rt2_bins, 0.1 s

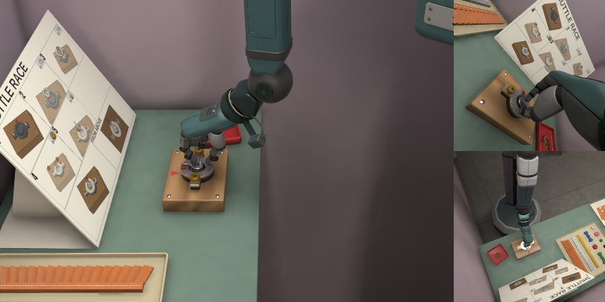R 531 183 65, 19 -10 -98, 83 54 11, 6, tips 15 32 124, 16 62 125, 6 43 70. Base. Camera -212 913 861, 54 -59 -60, -75 -65 -4

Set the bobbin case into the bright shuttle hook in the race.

0 128 128 129 128 128 128 235 128 129 128 128 127 128 128 128 128 128 128 128
